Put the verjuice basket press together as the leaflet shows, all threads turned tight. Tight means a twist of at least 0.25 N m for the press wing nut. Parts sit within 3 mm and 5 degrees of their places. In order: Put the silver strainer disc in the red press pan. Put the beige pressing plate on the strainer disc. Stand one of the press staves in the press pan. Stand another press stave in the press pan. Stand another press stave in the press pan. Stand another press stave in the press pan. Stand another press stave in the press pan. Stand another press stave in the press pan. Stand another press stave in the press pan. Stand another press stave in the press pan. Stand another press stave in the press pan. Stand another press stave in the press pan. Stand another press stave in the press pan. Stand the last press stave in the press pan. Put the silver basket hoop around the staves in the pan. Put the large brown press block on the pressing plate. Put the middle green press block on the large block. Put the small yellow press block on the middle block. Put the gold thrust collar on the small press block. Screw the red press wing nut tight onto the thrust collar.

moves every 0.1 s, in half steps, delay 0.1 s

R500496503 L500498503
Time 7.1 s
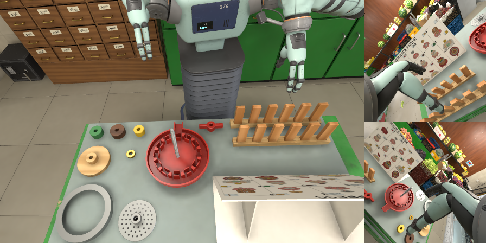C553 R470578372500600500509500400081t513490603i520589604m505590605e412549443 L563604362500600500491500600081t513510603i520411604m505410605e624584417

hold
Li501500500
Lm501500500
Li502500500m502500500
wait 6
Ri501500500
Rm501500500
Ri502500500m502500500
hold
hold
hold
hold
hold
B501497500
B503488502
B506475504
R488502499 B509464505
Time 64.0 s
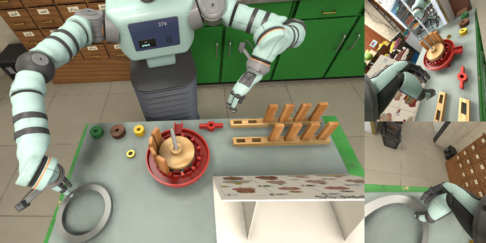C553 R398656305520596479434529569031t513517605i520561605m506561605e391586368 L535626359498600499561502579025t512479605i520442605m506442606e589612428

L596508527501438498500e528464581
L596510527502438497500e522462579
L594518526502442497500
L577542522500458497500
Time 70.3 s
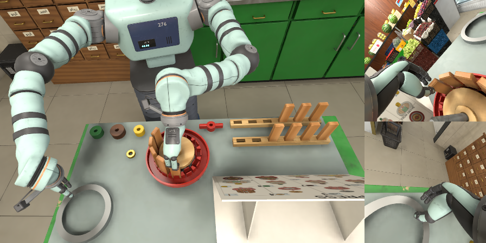C553 R397656305520596479434529569031t513517605i520561605m506561605e391585368 L486626316503600500505500600018t513477605i520446605m506446606e542602386

L600486541500498503500
L612502545
L615506545
L614510546502498501500
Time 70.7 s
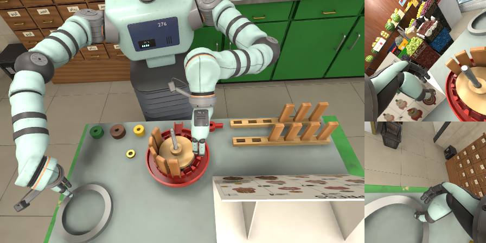C553 R397656305520596479434529569031t513517605i520561605m506561605e391585368 L507623324502600499505501600025t513479604i520442605m506441605e563605396

L611510547e579520565
L611510547e572518570
L612510545502498501500e567512576
L612510545e560508578
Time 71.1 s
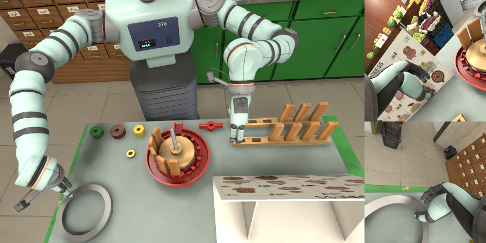C553 R397656305520596479434529569031t513517605i520561605m506561605e391585368 L529625333501600499504501600025t513479604i520442605m506441605e576607408

L612510545
L609516546502498501500
L602524542
L576546532
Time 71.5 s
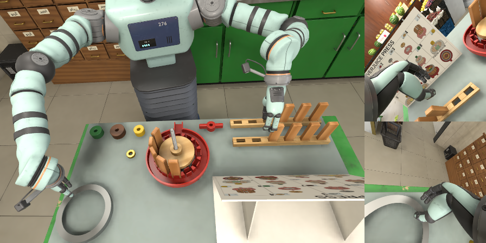C553 R398656305520596479434529569031t513517605i520561605m506561605e391585368 L554628342500600499503501600025t513479604i520442605m506441605e589608427

L548564520t500498500i500503500m499503500
L521558509t500496500i500505500m499505500
L503538502m500505500
L496518502t500496500i500505500m500505500
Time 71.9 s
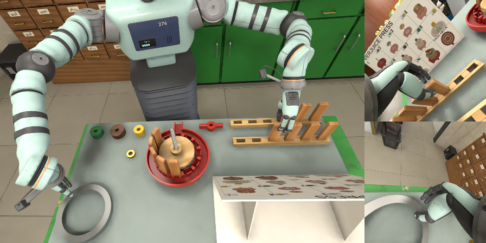C553 R398656305520596479434529569031t513517605i520561605m506561605e391586368 L566641347500600500502500600022t513478604i520444605m505444605e593612438

Lt500497500i500505500m500505500
Lt500497500i500505500m500505500
Lt500497500i500505500m500505500
Lt500497500i500505500m500505500
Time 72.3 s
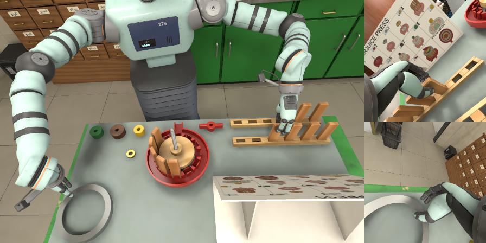C553 R398656305520596479434529569031t513517605i520561605m506561605e391585368 L565643347500600500502500600012t513474604i520450605m505450605e593613438

L499494502t500501500i500501500
L499478502t500496499i499502499m500502499
L496458502t500493498i499502499m500502498
L472436503500496500500m500501498
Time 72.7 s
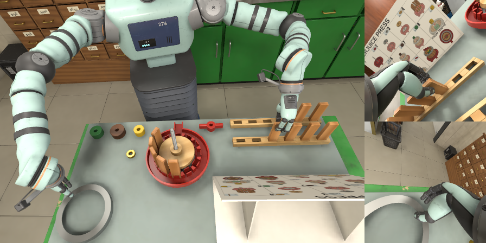C553 R398656305520596479434529569031t513517605i520561605m506561605e391586368 L565642347500600500502500600010t513475605i520452606m505453606e593612438

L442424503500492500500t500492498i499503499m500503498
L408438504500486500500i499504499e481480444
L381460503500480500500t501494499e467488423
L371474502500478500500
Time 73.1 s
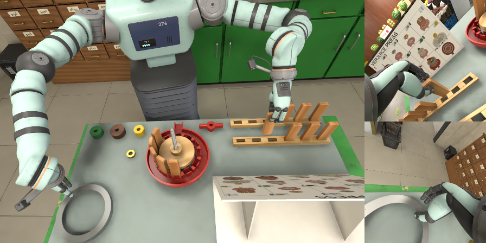C553 R398656305520596479434529569031t513517605i520561605m506561605e391585368 L554628347500600500496500600008t513473604i520452606m506452605e591606431

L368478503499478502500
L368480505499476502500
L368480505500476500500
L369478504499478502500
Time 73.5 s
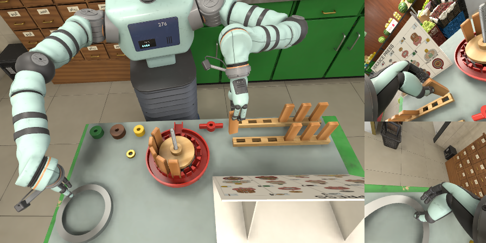C553 R398656305520596479434529569031t513517605i520561605m506561605e391585368 L521624347501600500476500597009t513473605i520453606m506452605e575597406

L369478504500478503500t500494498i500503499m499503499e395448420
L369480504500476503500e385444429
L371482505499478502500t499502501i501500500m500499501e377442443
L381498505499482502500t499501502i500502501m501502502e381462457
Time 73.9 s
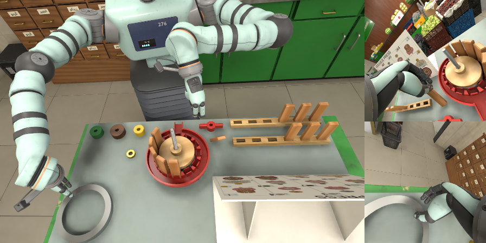C553 R397656305520596479434529569031t513517605i520561605m506561605e391585368 L493620347501600500460500592000t513467603i520456605m505456604e550583391

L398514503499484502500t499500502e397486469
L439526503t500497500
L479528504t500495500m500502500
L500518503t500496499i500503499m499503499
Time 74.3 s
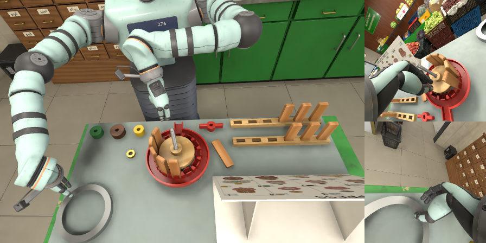C553 R397656305520596479434529569031t513517605i520561605m506561605e391585368 L474624348501600500452501588000t513467605i520458606m506457606e535582386

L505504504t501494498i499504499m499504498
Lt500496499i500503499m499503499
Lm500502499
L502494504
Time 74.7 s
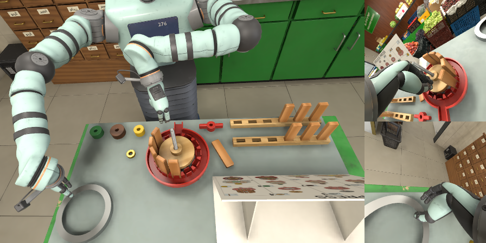C553 R397656305520596479434529569031t513517605i520561605m506561605e391585368 L474626348500600500452500588000t513466604i520459605m505459605e536583386

L515482507500506500500t500502500i501494501m501495500
L533474510499516502500t500514501i501482502m501485501
L554492515499536504500t500522500i500478501m501477500
L570516515499554507500t500521500i499478499m499480500
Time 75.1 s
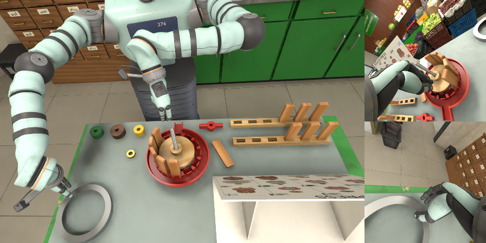C553 R397656305520596479434529569031t513517605i520561605m506561605e391585368 L477623349500600499457500590002t512468605i521455606m506454606e540583387

L576532504498562509500m499486499e608632544
L574538490498562509500e591634556
L569538478501562508500e570612560
L566538471502564507500e551590558
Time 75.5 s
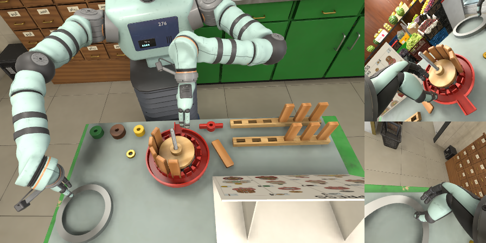C553 R398656305520596479434529569031t513517605i520561605m506561605e391585368 L492629349493600500500500600042t512488605i520434606m505433605e563607397

L563538466501564506500i500499500e531572548
L563538463501562506500e514554534
L561538462502562507500e499540514
L559540460502564507500e484526498
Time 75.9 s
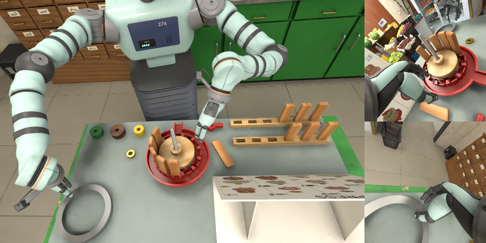C553 R397656305520596479434529569031t513517605i520561605m506561605e391585368 L508639340489599507551499586045t512490605i520433605m505432605e571625408

L557542461503564505500e469514478
L553542463505562504500
L545550469504554501500
L534550476502542501500
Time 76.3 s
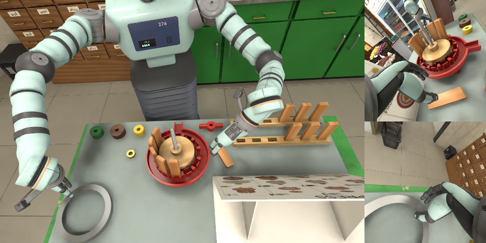C553 R398656305520596479434529569031t513517605i520561605m506561605e391585368 L521649332489598517585500553045t512490605i520432605m505432605e563626402

L519540489500524500500
L508528499500508497500
L503514502500502497500
hold
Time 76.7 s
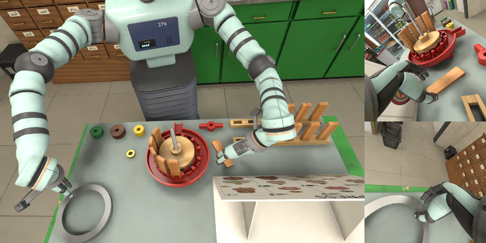C553 R397656305520596479434529569031t513517605i520561605m506561605e391585368 L524658329491598519592501540045t512490605i520432605m505432605e559626399

hold
hold
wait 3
L498496503
hold
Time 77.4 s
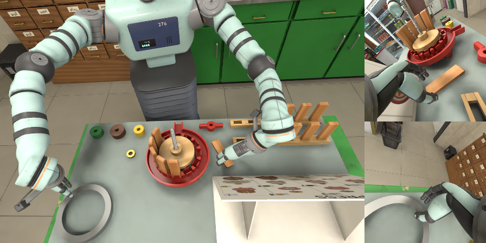C553 R397656305520596479434529569031t513517605i520561605m506561605e391585368 L525658329492598519592500539045t512490605i520432605m505432605e559626399

hold
hold
L499512502
L499528502
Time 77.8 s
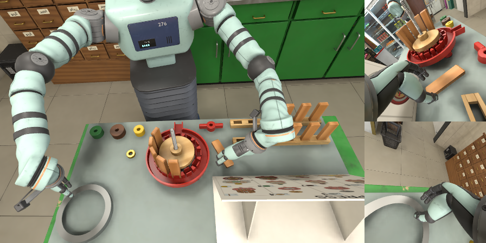C553 R397656305520596479434529569031t513517605i520561605m506561605e391585368 L524660329492598519592500539045t512490605i520432605m505432605e558627399

L499528502
L499518502
L499506504
hold
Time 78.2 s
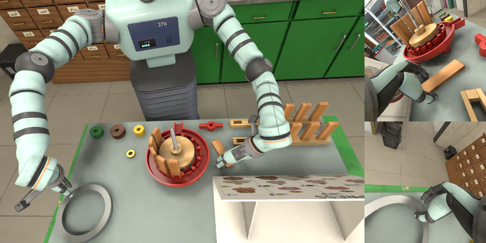C553 R397656305520596479434529569031t513517605i520561605m506561605e391585368 L524664329492598519592500539045t512490605i520432605m505433605e557628399

hold
Lt500497500i500503500m500502501
L500498503t500495500i500505500m500505501
L502498501i500505500
Lt500495500i500505500m500505500
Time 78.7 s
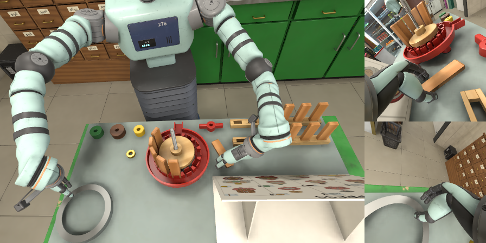C553 R397656305520596479434529569031t513517605i520561605m506561605e391585368 L524664329492598519592500539040t512487605i520436606m505433606e557629399

Lt500495500i500506500m500506500
Lt500495500i500506500m500507499
R502496504 Lt500495500i500506500
Lt500494499i500506499m500507499
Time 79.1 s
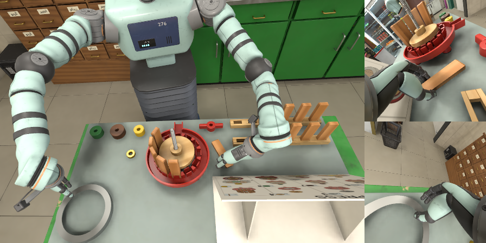C553 R397656305520596479434529569031t513517605i520561605m506561605e391585368 L524664329492598519592500539028t512481605i520442606m506438606e557628399

Lt500499500i500501500m500506500
Lm500505500
Lm500505500
Lm500506500
Lm500504499
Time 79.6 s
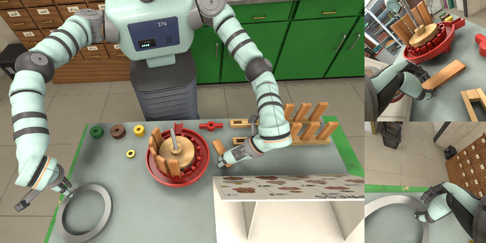C553 R397656305520596479434529569031t513517605i520561605m506561605e391585368 L524664329492598519592500539026t512481605i520443606m506442606e557628399

Lt501490498i500505499
Lt502482495i499508498m499507497
Lt502477493i499511497m499509496
Lt502479494m499510496
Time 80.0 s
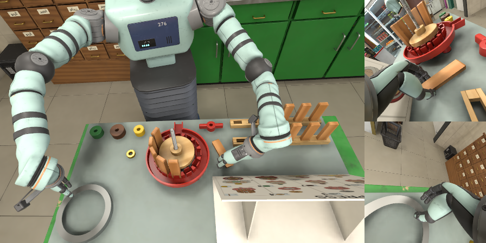C553 R397656305520596479434529569031t513517605i520561605m506561605e391585368 L524664329492598519592500539023t513479605i520443606m506443605e557628399

hold
Li498511497
hold
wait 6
L500488503
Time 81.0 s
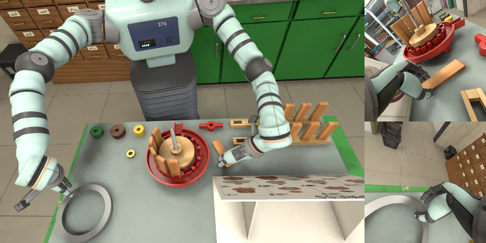C553 R397656305520596479434529569031t513517605i520561605m506561605e391585368 L524664329492598519592500539023t512479605i520444606m506443605e557628399

L500472503
L499450504494502498500t501486496i499508498m499507498
L495430506485504496500
L489418511469508488500
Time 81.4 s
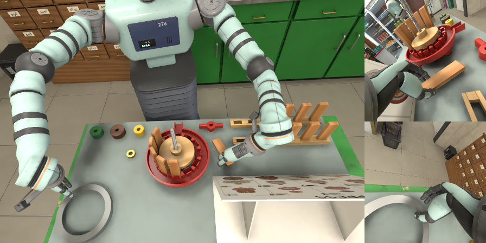C553 R398656305520596479434529569031t513517605i520561605m506561605e391585368 L524659329493598518592500539023t512479605i520444606m505443605e559626399

L484414518454512484500t501485496m500507498
L477418523447516483500t501484496i499509498
L469424526444516484500t501482495i499510497m500508497
L458432531444516487500t502480495i499511497m500509497
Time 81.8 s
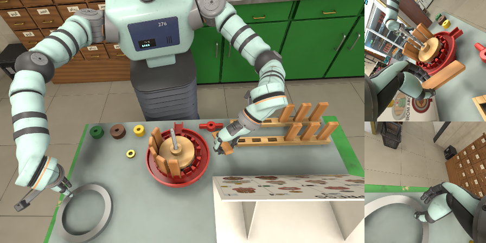C553 R398656305520596479434529569031t513517605i520561605m506561605e391585368 L520639331505598481596500529023t512479605i520444606m505443605e568625406

L450442534445516489500t502480494e502530517
L442454541445516489500e492544517
L435466543443516491500t502482495i499509497m499508497
L432476544442516493500t502484496
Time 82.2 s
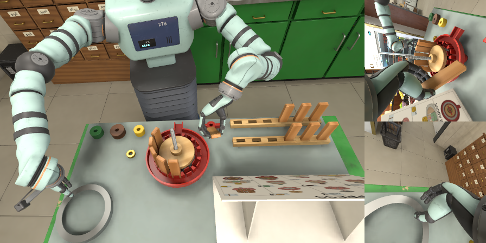C553 R398656305520596479434529569031t513517605i520561605m506561605e391585368 L511628336510583445598501519023t512479605i520444606m506443605e568631409

L431480545444516494500t502482495
L431482545444516497500t502484496
L431486542443516498500t502485496i498508498m500507498
L432502541447514499500e446584546
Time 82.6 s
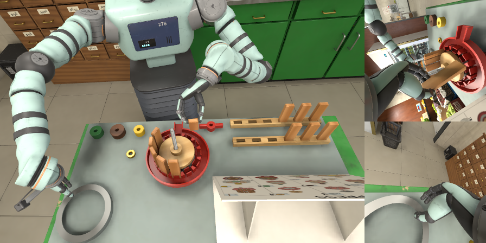C553 R398656305520596479434529569031t513517605i520561605m506561605e391585368 L495623345504551414600502506023t512479605i521444605m505443605e563644414

L439516538456510501500t502483495m500508497
L463524524473506502500t502485496m500507498
L487524510
L500516503
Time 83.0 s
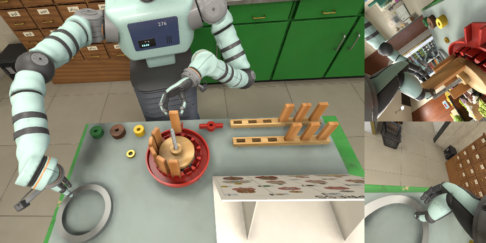C553 R397656305520596479434529569031t513517605i520561605m506561605e391585368 L482625352497521402600503498023t512479605i520444605m506443606e553661425

hold
hold
hold
hold
hold
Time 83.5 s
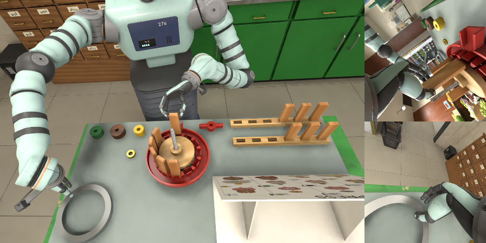C553 R397656305520596479434529569031t513517605i520561605m506561605e391585368 L483627352497522402600503497023t512479605i520444605m506443606e553661426

hold
L500500503498500499500
L500506503497502498500
L500508503
L500506503
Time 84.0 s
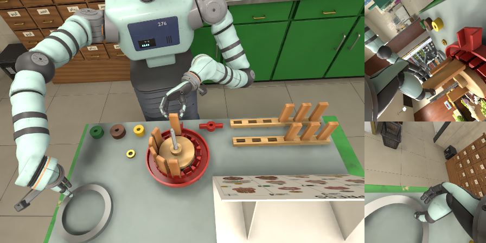C553 R397656305520596479434529569031t513517605i520561605m506561605e391585368 L483628352496520402600501497023t512479605i520444605m506443606e554661427

L500506503
L500508503
L500510503
L500510503
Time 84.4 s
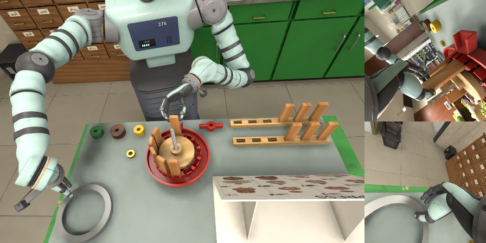C553 R397656305520596479434529569031t513517605i520561605m506561605e391585368 L483631352496520402600501497023t512479605i520444605m506443606e554662428

L500512503
L500512503
L499512502
L499512502
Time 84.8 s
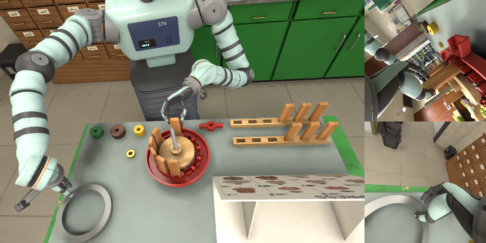C553 R397656305520596479434529569031t513517605i520561605m506561605e391585368 L483634352496520402600502497023t512479605i520444605m506443606e554663431

hold
L500500503
hold
hold
L502496501t501489498i500506499m499506498
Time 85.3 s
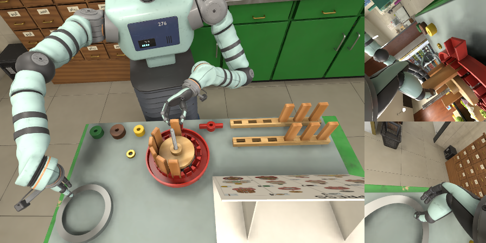C553 R397656305520596479434529569031t513517605i520561605m506561605e391585368 L482635352496520402600501497023t512479605i520444605m506443606e554663432

Lt500496499i500502499m500502499
Lt500501500i500499500m500499500
L500496503t500501500m500498500
Lt500501500i500498500m500498500
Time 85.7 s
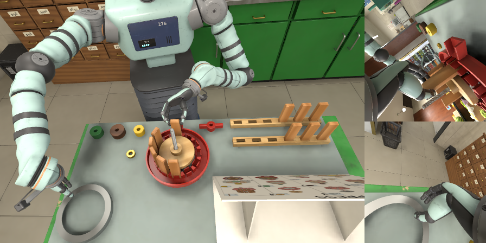C553 R397656305520596479434529569031t513517605i520561605m506561605e391586368 L483635352496520402600501497026t512481605i520443605m506442606e554663432

L500492503t500502500i500497500m500497500
L500478503t500505500i500494500m500495500
L500460503t500499500i500501500m500501500
L506438502502498501500e497480459
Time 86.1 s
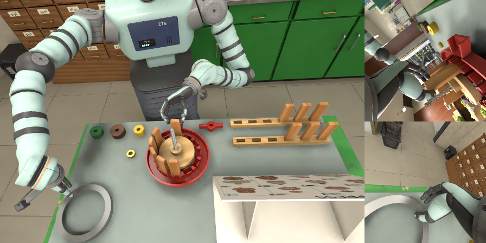C553 R397656305520596479434529569031t513517605i520561605m506561605e391585368 L483632352496520402600501497033t512484605i520438606m506438606e554663431

L518426504504494501500t501496500e500470452
L551442510517480501500e512466459
L584464516532464502500e524464470
L599484517539454505500e527464478
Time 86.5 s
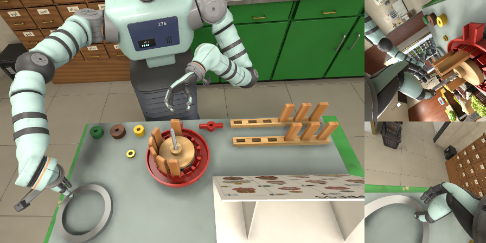C553 R397656305520596479434529569031t513517605i520561605m506561605e391585368 L491620353506530405600502507026t513480605i520442606m506441606e555657422

L597498516541450509500e529464482
L596504514541450512500e534464486
L595504512542450515500e540458491
L597506510538450520500
